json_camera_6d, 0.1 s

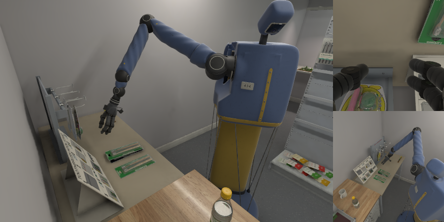R -412 112 1188, -42 90 9, 57 34 -75, 64, tips 0 -44 176, 15 43 178, -15 42 178. Base. Camera 1582, 2 -90 -43
{"arm": {"position": [-0.412, 0.112, 1.188], "rotation": [0.709, 0.266, 0.653, 0.567, 0.335, -0.752], "gripper": 0.064, "thumb": [0.000, -0.044, 0.176], "index": [0.015, 0.043, 0.178], "middle": [-0.015, 0.042, 0.178]}, "base": [0.000, 0.000, 0.000]}

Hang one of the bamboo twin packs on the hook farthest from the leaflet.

{"arm": {"position": [-0.377, 0.137, 1.171], "rotation": [0.778, 0.107, 0.619, 0.556, 0.341, -0.758], "gripper": 0.065, "thumb": [0.000, -0.044, 0.176], "index": [0.015, 0.043, 0.178], "middle": [-0.015, 0.043, 0.178]}, "base": [0.000, 0.000, 0.000]}
